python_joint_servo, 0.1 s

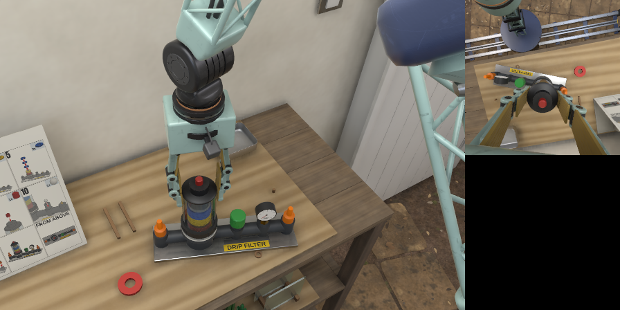R joints -16 28 130 0 22 -146, 571 154 1040, 0 0 -100, 32 95 0, 73. Torso joints 220. Base. Camera 42 434 1805, 56 -38 -73, -51 -86 5
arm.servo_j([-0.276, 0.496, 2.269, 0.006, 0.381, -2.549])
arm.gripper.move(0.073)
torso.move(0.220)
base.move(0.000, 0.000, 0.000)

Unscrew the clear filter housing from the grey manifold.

arm.servo_j([-0.277, 0.496, 2.272, 0.000, 0.373, -2.879])
arm.gripper.move(0.064)
